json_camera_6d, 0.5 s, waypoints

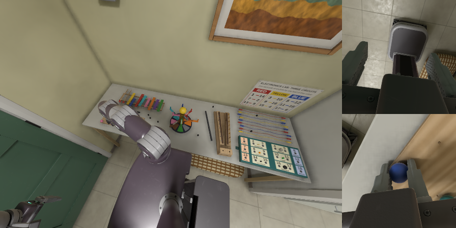R -469 94 1001, -1 53 85, -52 -73 45, 27. L -506 407 464, 0 53 85, 26 -82 51, 94. Base. Head -75 58. Camera 923, 0 -53 -85
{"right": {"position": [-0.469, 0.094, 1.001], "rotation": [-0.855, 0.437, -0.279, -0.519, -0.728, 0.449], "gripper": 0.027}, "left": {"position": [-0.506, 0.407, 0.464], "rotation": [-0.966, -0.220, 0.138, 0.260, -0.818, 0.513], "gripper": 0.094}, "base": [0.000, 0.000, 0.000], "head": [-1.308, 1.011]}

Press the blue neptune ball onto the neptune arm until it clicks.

{"right": {"position": [-0.468, 0.083, 0.983], "rotation": [-0.855, 0.437, -0.279, -0.519, -0.727, 0.450], "gripper": 0.000}, "left": {"position": [-0.506, 0.407, 0.464], "rotation": [-0.966, -0.220, 0.137, 0.260, -0.818, 0.513], "gripper": 0.094}, "base": [0.000, 0.000, 0.000], "head": [-1.307, 1.011]}
